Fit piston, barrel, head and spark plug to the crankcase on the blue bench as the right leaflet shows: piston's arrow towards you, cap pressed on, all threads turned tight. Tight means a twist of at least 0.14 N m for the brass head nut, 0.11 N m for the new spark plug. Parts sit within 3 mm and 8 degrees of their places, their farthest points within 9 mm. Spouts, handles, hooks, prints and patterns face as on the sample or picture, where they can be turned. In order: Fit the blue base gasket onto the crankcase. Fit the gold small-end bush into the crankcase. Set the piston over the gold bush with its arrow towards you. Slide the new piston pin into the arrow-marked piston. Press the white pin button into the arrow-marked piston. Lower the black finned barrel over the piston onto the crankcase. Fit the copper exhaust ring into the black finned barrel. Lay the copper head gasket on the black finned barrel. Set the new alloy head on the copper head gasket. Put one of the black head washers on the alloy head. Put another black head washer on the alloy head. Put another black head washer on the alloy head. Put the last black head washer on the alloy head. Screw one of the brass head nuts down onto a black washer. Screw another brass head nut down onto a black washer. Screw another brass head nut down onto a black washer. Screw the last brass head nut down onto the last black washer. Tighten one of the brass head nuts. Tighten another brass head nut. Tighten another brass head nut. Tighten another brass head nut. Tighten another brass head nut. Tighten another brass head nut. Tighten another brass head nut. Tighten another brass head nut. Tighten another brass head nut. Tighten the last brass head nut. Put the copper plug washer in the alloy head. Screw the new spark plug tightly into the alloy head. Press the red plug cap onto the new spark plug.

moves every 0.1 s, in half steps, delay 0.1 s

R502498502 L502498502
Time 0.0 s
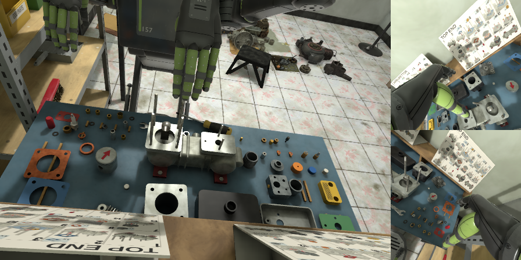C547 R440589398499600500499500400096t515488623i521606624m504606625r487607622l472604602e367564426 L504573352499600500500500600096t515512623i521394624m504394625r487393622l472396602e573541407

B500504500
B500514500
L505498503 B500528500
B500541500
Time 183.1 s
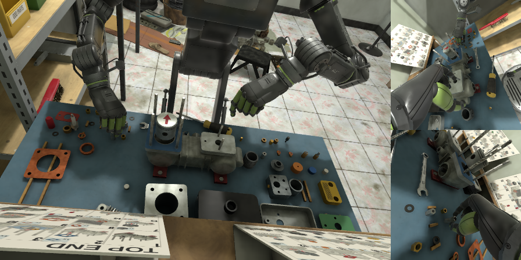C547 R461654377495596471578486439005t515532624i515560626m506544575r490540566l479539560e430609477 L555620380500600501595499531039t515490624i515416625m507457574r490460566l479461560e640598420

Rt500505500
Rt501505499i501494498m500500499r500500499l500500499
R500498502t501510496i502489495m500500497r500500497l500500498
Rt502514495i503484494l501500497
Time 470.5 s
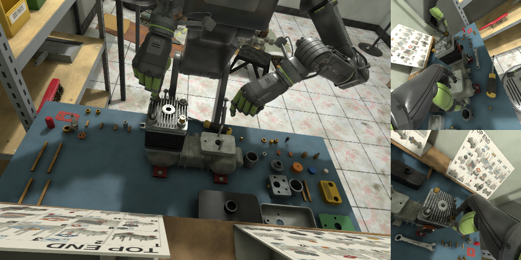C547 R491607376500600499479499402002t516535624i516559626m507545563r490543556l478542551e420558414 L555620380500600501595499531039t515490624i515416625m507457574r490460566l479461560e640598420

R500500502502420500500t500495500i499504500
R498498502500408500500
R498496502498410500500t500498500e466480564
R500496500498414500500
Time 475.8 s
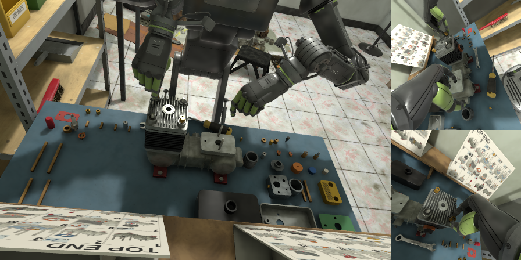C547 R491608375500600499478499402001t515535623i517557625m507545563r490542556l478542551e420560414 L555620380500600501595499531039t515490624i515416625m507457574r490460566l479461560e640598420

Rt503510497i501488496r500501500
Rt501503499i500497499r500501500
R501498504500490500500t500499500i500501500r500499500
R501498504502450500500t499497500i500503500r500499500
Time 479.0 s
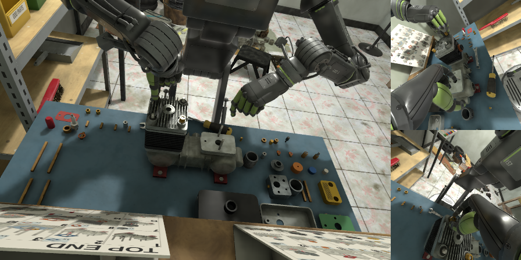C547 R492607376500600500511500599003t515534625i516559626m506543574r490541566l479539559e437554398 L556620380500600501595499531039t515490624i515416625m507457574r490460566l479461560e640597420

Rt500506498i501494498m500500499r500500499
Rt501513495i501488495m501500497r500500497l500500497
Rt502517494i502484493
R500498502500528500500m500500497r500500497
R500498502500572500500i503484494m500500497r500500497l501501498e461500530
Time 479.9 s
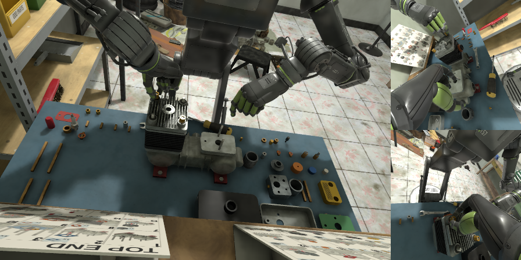C547 R492608376500600500570500572000t515536624i516558625m507544568r491540560l479541554e426554408 L555620380500600501595500531039t515490624i515416625m507457574r490460566l479461560e640597420

R500498502500606500500
R500498502498604500500m500500497r500501498l500501498e455486570
R500498502498596498500
R500498502498584498500
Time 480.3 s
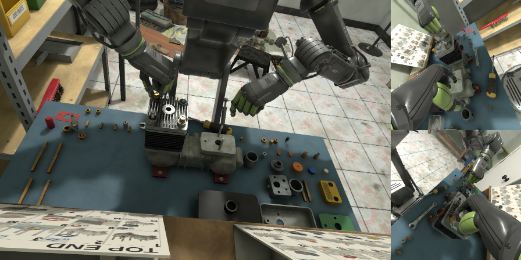C547 R492608376499600500600501500000t514536624i517558625m507544565r490541558l478541552e414553423 L555620380500600501595499531039t515490624i515416625m507457574r490460566l479461560e640598420

R500498502500576500500t504516495m500501498r500501499l500500499
R500498502500574500500
R501500504500572500500
R501500504500574500500r499501499e500520500 Le500502500
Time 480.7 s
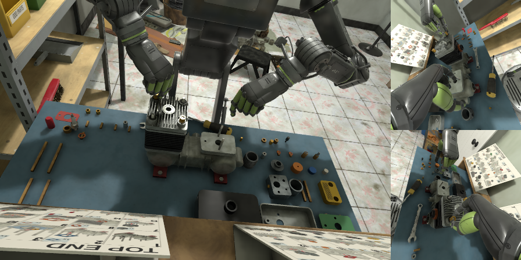C547 R491608375499600500578500438001t515536624i517558625m507545563r490542556l478542551e409552432 L555620380500600501595499531039t515490624i515416625m507457574r490460566l479461560e640598420

R501500504500580500500e509534484
R501500504500588500500
R500500502500596500500
R502500502500602500500
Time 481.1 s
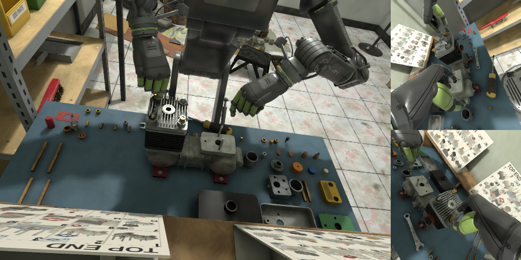C547 R491608376500600500536500407000t515536624i516558625m507545563r490543556l478542551e411556428 L555620380500600501595499531039t515490624i515416625m507457574r490460566l479461560e640598420

R502498502500586502500
R500498502500546502500
hold
hold
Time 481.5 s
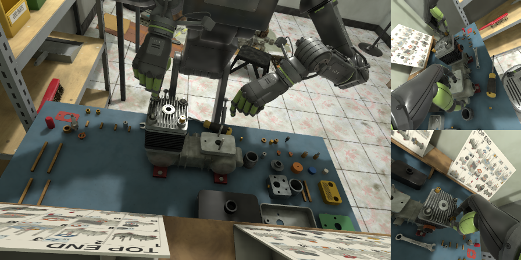C547 R491608375500600499479499402001t515536624i517558625m507545563r490543556l478542551e420560415 L556620380500600501595499531039t515490624i515416625m507457574r490460566l479461560e640598420

Rt504513495i502487495
R500498502500494502500t501505499i500495499
R502500502500456502500t500499500i500501500
R502500502502416500500t500497500i500503500e448478576
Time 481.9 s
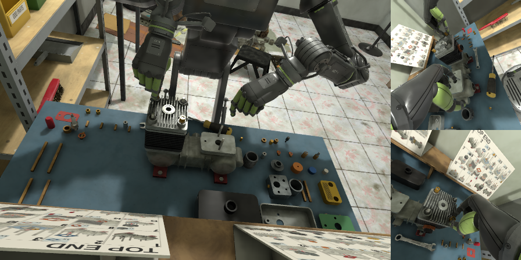C547 R491608375500600499480499402001t515535624i517558626m507545563r490543556l478542551e420560415 L555620380500600501595499531039t515490624i515416625m507457574r490460566l479461560e640598420

R499498504502402500500t500496500i500505500
R498496502500402500500t499495500i499505500m500500502r500498503l500499501e462462565
R500498502500410498500i499504499m500499507r500498506l501498505e479460539
R502496500500420498500t500499500i499501500m500499505r500499505l501499504
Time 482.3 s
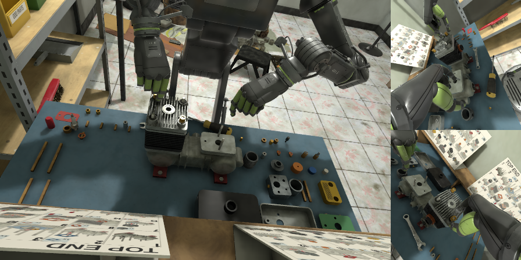C547 R491608376498600501546501411009t515530624i516564626m507545563r490542556l478541551e411555429 L555620381500600501595499531039t515490624i515416625m507457574r490460566l479461560e640598420

R502496500500424498500m500498505r500500503l500499503
R502496500500424498500m500498504r500500502l500500502
R502496500498424498500r500500502
R500498502498422500500m500500502r500500502l501500502
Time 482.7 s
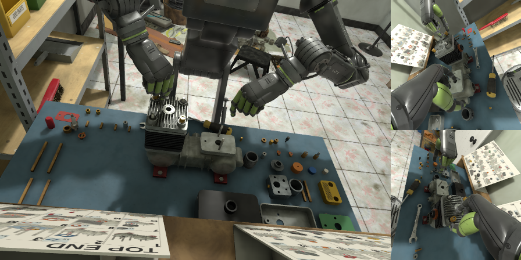C547 R492608376500600500591500459009t515529624i515565626m507542571r490541562l478540556e411552429 L555620380500600501595499531039t515490624i515416625m507457574r490460566l479461560e640598420

R500500502500412500500m500501502r500500502
R502498502500402500500r500500502l500500502e538506433
R505498503500396500500r500500502l500500502
R505496503500394500500m499501501
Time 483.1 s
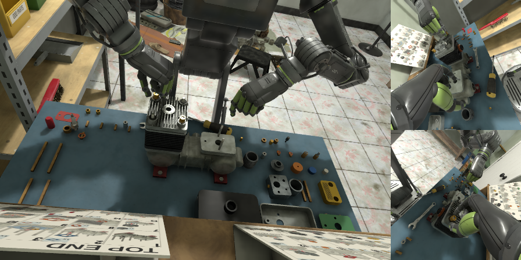C547 R491608376500600500599500516009t515529624i515565626m507542573r490541565l478539558e415553421 L555620380500600501595499531039t515490624i515416625m507457574r490460566l479461560e640598420

R503498504500394500500e563504424
R501498504498394502500m500501501
R500498502498394502500e569498435
R502500502500406502500
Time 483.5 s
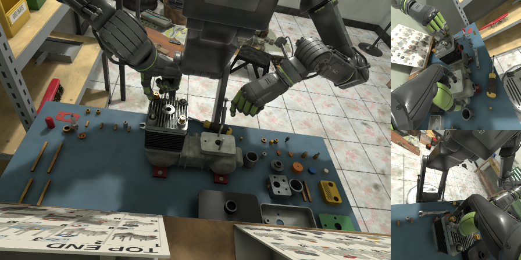C547 R492607376501600500549500587010t515529624i515565626m506543574r490541566l478539559e432554402 L555620380500600501595499531039t515490624i515416625m507457574r490460566l479461560e640598420

R500500502500444502500
hold
R498498502498498500500
hold
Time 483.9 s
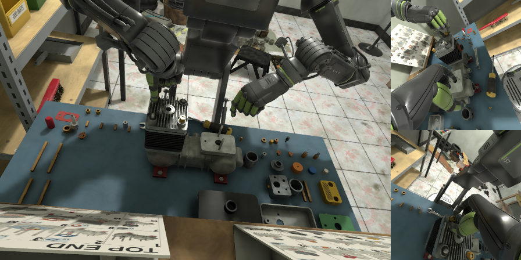C547 R492608375500600500516500599010t515529624i515565626m507543574r490541566l478539559e436555399 L556620380500600501595500531039t515490624i515416625m507457574r490460566l479461560e640597420

R500498502500500500500t500505500i500494500
R500498502
Rt500505500i501493500
Rt500505500i501493500
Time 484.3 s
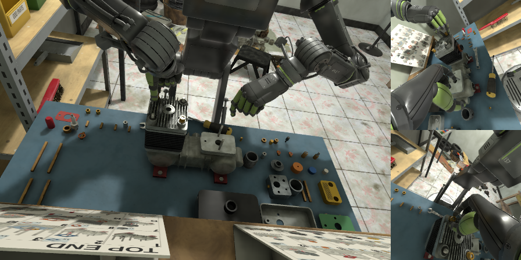C547 R492608375500600500516500599004t515533624i515561626m507543574r490541566l478539559e437555399 L556620380500600501595499531039t515490624i515416625m507457574r490460566l479461560e640597420

Rt500505500i500498499
Rt500505498i501492497
Rt501511496i502486495m500500497r500500497l501500498
Rt502517493i503480492
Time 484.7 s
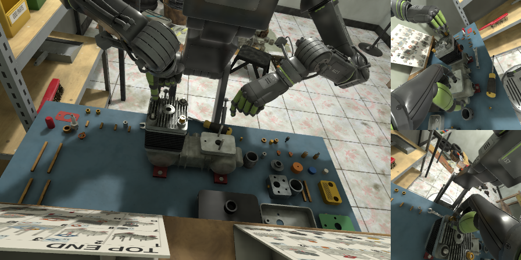C547 R492608375500600500516500599001t515535625i516559626m507544574r490541566l478539559e437555399 L556620380500600501595499531039t515490624i515416625m507457574r490460566l479461560e640597420

R500498502500510500500m500500497r500500497l501500497
R500498502500544500500m500500497r500500497e477496517
R500498502498578500500i503482493m500500497l501500498
R498498502498592500500m500500497r500500497l500500498
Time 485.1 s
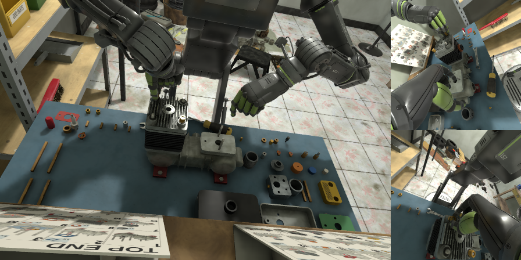C547 R492608376500600500530500595000t515536624i516558626m507544570r490541562l479539556e434554401 L556620380500600501595499531039t515490624i515416625m507457574r490460566l479461560e640598420

R498498502500596498500e444498556
R498498500500596498500m500500497r500501497l500500498
R498498500500596500500
R498498502500594500500t503516494m500500497r500501498l500501498
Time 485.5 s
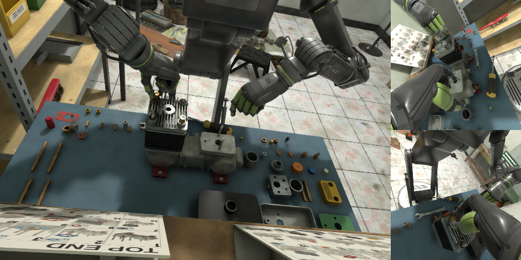C547 R492608376500600500590500545000t514536624i516558626m507544566r490541559l479540554e419554416 L555620380500600501595500531039t515490624i515416625m507457574r490460566l479461560e640598420

R498498502498594498500e458486565
R498498502498590498500m500501498r500501498
R498498502498584500500m500501498l500501499
R500498502500580500500
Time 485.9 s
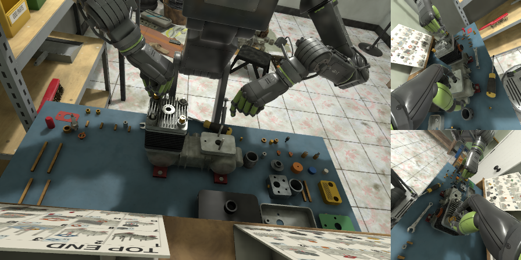C547 R492608376500600500599500485000t514536624i516558626m507544564r490542557l478541552e412552426 L556620380500600501595499531039t515490624i515416625m507457574r490460566l479461560e640598420

R500498502500576500500
R500498502498566500500
R500496502498538500500
Rt506516494r500501500
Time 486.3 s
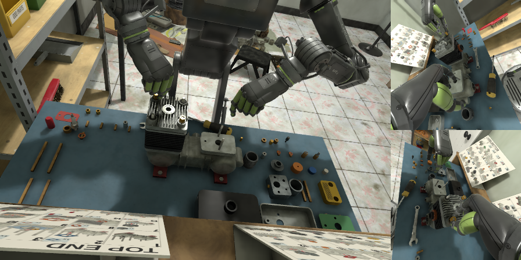C547 R492608376500600499573500432001t513536624i516558626m507545563r490542556l478541551e409551432 L555620380500600501595499531039t515490624i515416625m507457574r490460566l479461560e640598420

hold
hold
R498498502500534500500e501522496 Le498500500
R499498504500568500500e508540488
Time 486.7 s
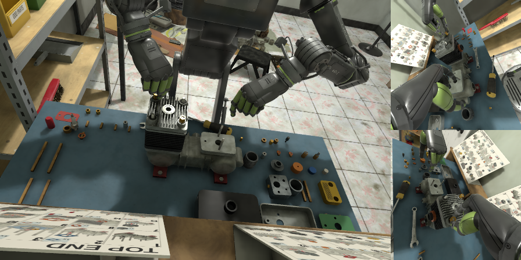C547 R492608375500600499570500428001t513535624i516558626m507545563r490543556l478541551e409553432 L555620380500600501595499531039t515490624i515416625m507457574r490460566l479461560e640598420

R499498504500584500500e518540468
R501498504502592500500
R498498502500572500500t507516495
R498498502498534502500
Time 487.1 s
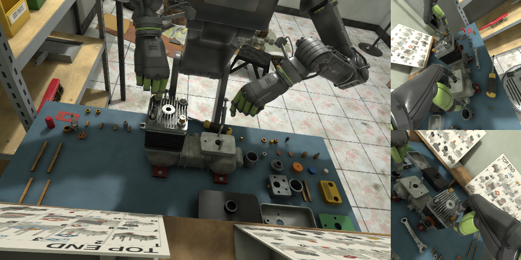C547 R492608375500600500521500402001t512536623i516558626m507545563r490543556l478541551e413559425 L556620380500600501595499531039t515490624i515416625m507457574r490460566l479461560e640598420

Rt510517495i503483494
hold
Rt506516494i503485494
Rt502507498i501493498
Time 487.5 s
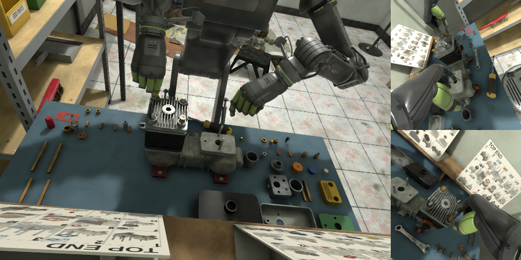C547 R490608375499600498506498400000t516536624i516557626m507545563r490543556l478541551e415560422 L555620381501600501595499531039t515490624i515416625m507457574r490460566l479461560e639598420

Rt499499500i499500500
Rt499497500i499502500
Rt500496500i499504500
Rt501493500i499507499m500499503r500499502l500499501
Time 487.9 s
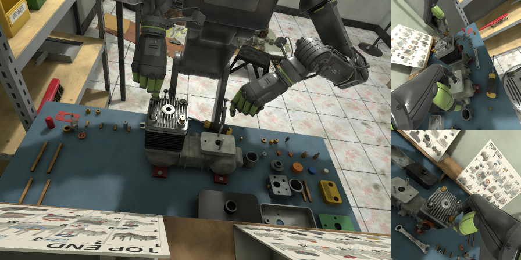C547 R490608375499600499506499400003t514534624i516559626m507545563r490543556l478541551e415560422 L555620380500600501595499531039t515490624i515416625m507457574r490460566l479461560e640598420

Rt501493500i499507499m500500504r500497504l501497503
Rt501497500i500504499m500499508r500498506l501498505
Rt501500500i500501500
R500484502m499501504l501500503
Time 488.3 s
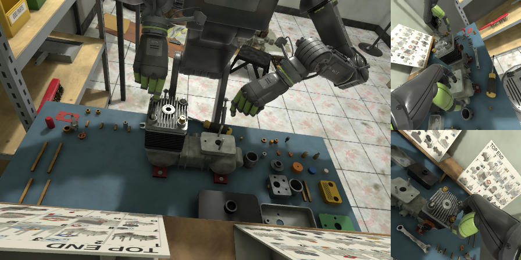C547 R491608375499600499507499400013t515527624i515566625m507544569r490540561l479539555e415560422 L556620380500600501595499531039t515490624i515416625m507457574r490460566l479461560e640598420

R502464502t500501500m499500502r500500502l500500502
R502464502m500500502r500500502l500500502
R501482504m500500502r500500502
Rm500500502r500500502l500500502
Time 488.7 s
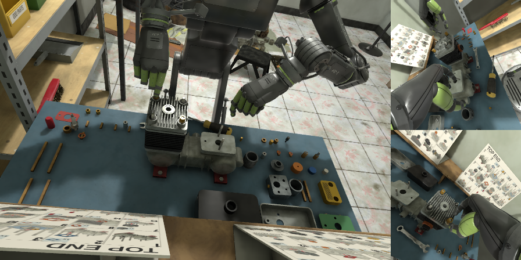C547 R491603375499600499507499400012t515528624i515566625m506544572r490541564l479539558e415558421 L555620380500600501595499531039t515490624i515416625m507457574r490460566l479461560e640598420

R500498502
hold
Re502512500
Re502530502
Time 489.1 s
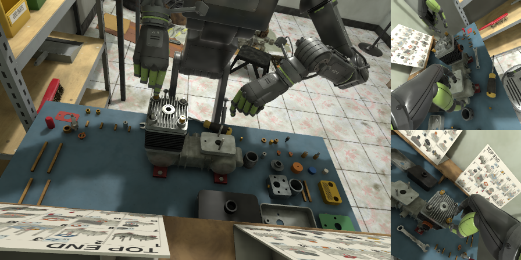C547 R491603376499600499507499400012t515528624i515566625m506544574r490541566l478539560e415558421 L555620380500600501595499531039t515490624i515416625m507457574r490460566l479461560e640598420

Re503544504
Re507546503
Re509546502
Re513548502
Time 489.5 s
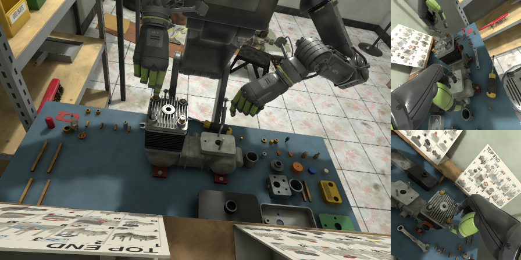C547 R491603376500600499507499400012t515528624i515566625m506544574r490541566l478539560e417568422 L555620380500600501595499531039t515490624i515416625m507457574r490460566l479461560e640598420

Re515550501
R502498502500500500500e516552501
Re521554502
Re523554504
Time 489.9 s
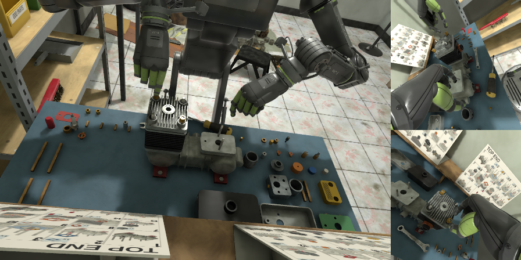C547 R491603376500600499507499400012t515528624i515566625m506544574r490541566l478539560e420580423 L555620380500600501595499531039t515490624i515416625m507457574r490460566l479461560e640598420

hold
Re508516500
hold
hold
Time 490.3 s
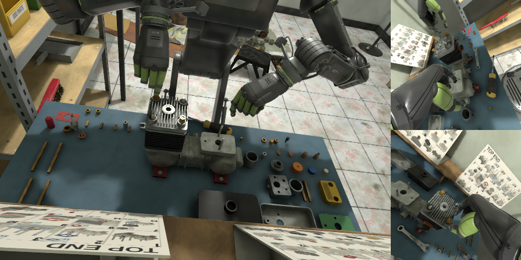C547 R491603375500600499507499400012t515528624i515566625m506544574r490541566l478539560e422584423 L555620380500600501595499531039t515490624i515416625m507457574r490460566l479461560e640598420

hold
R478510502500504500500t500499500i500501500
R452526503500508500500
R429538510500512500500
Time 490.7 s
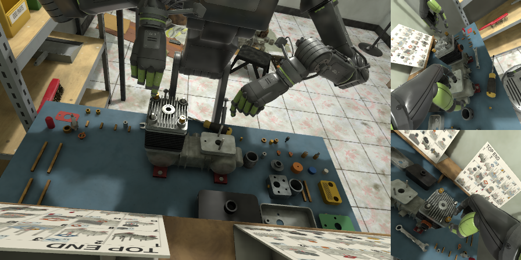C547 R486605375500600499504499400013t515527624i515566625m506544574r490541566l478539560e419583429 L556620380500600501595500531039t515490624i515416625m507457574r490460566l479461560e640598420

R414544517500514500500
R407546526500514500500
R409550536500514500500
R415556545500514500500
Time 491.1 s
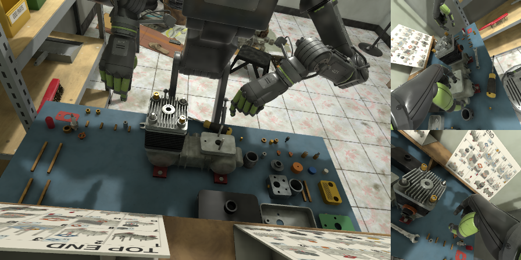C547 R467616380500600500493500400013t515527624i515567625m506544574r490541566l478539560e406570450 L555620381500600501595499531039t515490624i515416625m507457574r490460566l479461560e640598420

R423558552498514500500
R436562559498514500500
R452564565500514500500
R465564560500514500500
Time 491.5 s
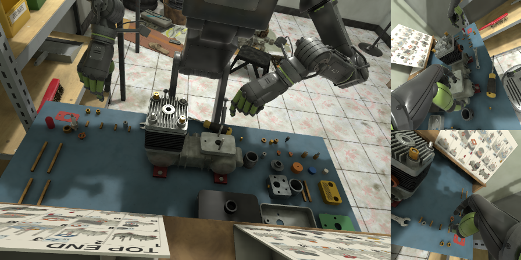C547 R452631392500600499482499402013t515527624i515567625m506544574r490541566l478539560e403549461 L555620380500600501595499531039t515490624i515416625m507457574r490460566l479461560e640598420

R472564554500514500500
R470572543500514500500
R467578529500514500500
R475572517500510500500
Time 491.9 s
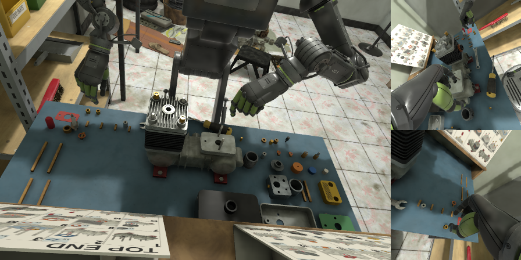C547 R445647400500600499472499404013t515527624i515567625m506544574r490541566l478539560e403552461 L555620380500600501595499531039t515490624i515416625m507457574r490460566l479461560e640598420

R485556509500506500500
R495530505
hold
hold
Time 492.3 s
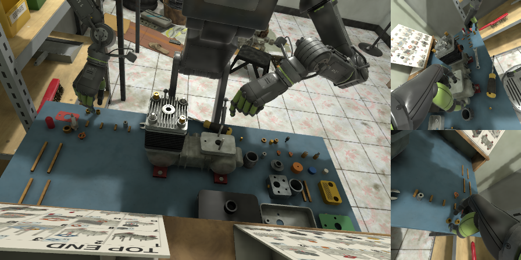C547 R442655402501600499469500405013t515527624i515567625m506544574r490541566l478539560e403557461 L555620380500600501595499531039t515490624i515416625m507457574r490460566l479461560e640598420

R502496500
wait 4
R502496500
hold
R502498502
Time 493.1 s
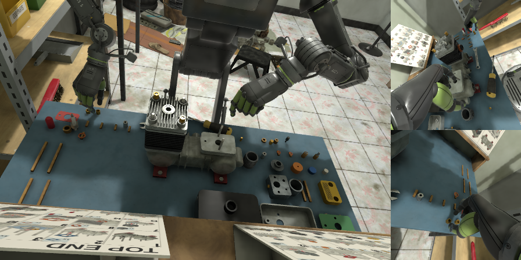C547 R442655401501600499469499405013t515527624i515567625m506544574r490541566l478539560e403557461 L555620380500600501595499531039t515490624i515416625m507457574r490460566l479461560e640598420

hold
R503504504
R505516505500502502500
R505524505500504502500
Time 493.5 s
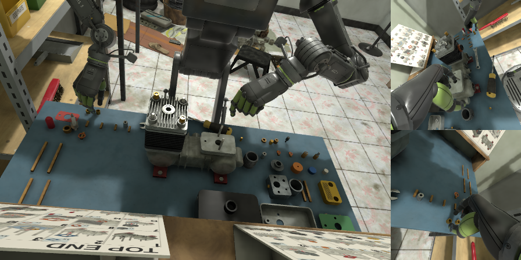C547 R443657402500600499469500405013t515527624i515567625m506544574r490541566l478539560e403560461 L555620380500600501595499531039t515490624i515416625m507457574r490460566l479461560e640598420

R503524504
R503516504
R503506504
hold
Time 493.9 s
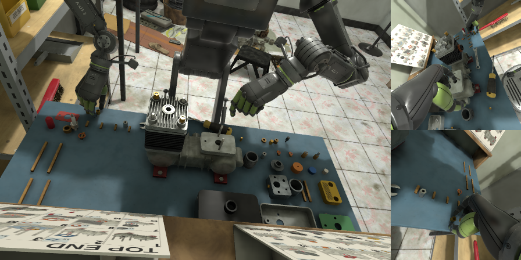C547 R443661402500600499467499405013t515527624i515567625m506544574r490541566l478539560e404564461 L555620380500600501595499531039t515490624i515416625m507457574r490460566l479461560e640598420

hold
Ri500499500
Rt500504500i500496500
hold
Rt500504500i500495500
Rt500504500i500495500
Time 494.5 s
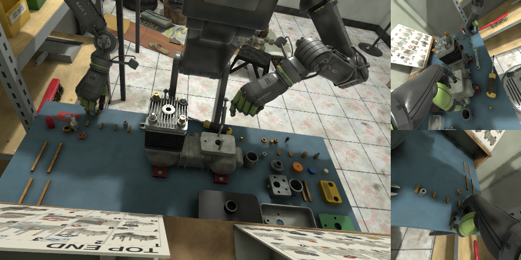C547 R443660402500600499467499405008t515531624i515564626m506544574r490541566l478539560e404564461 L555620380500600501595499531039t515490624i515416625m507457574r490460566l479461560e640598420

Ri501495500
Rt500503500i501494500
Rt500504500i501494500
Rt499500500i500498499
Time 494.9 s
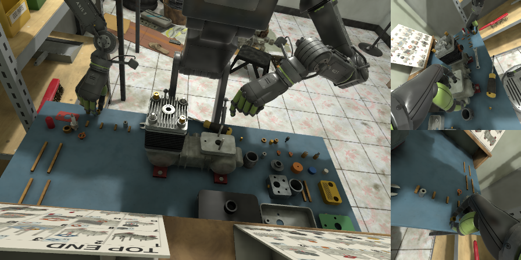C547 R443660402500600499467499405003t515534624i516559626m506544574r490541566l478539560e404563461 L555620380500600501595499531039t515490624i515416625m507457574r490460566l479461560e640598420

R502500502t500505498i501493497m500500499l501500499
Rt501511496i502488495m500500497r500500497l501500497
Rt502515495i502486495
R500490502m500500497r500500497l501500497
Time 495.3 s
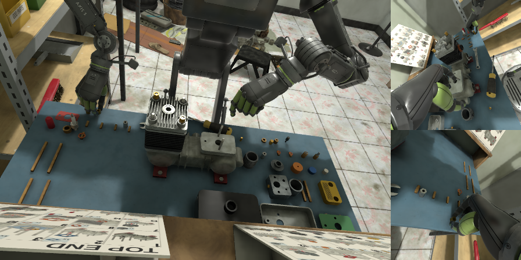C547 R443661402500600499467499405001t515534624i516557625m506544572r490541563l479539557e404564461 L555620380500600501595499531039t515490624i515416625m507457574r490460566l479461560e640598420

R500480502m500500497r500500497l501500497
R502470500m500500497
R502466500m500500497r500500497l500500498
R502476500
